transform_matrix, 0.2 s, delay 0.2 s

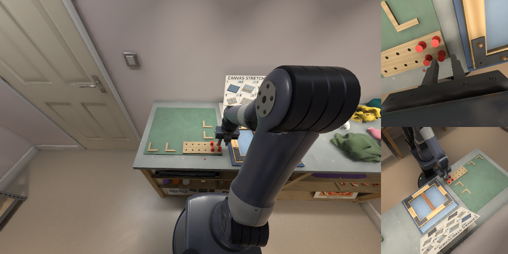R 413 -16 89, 1 0 -100, -3 -100 0, 29. Base. Camera 18 156 682, 65 1 -76, 2 -100 0
matrix: 1.000 -0.029 0.010 0.413 -0.029 -1.000 0.000 -0.016 0.010 0.000 -1.000 0.089; gripper: 0.029
base: 0.000 0.000 0.000

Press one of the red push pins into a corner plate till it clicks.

matrix: 1.000 0.006 0.008 0.410 0.006 -1.000 0.005 -0.006 0.008 -0.005 -1.000 0.077
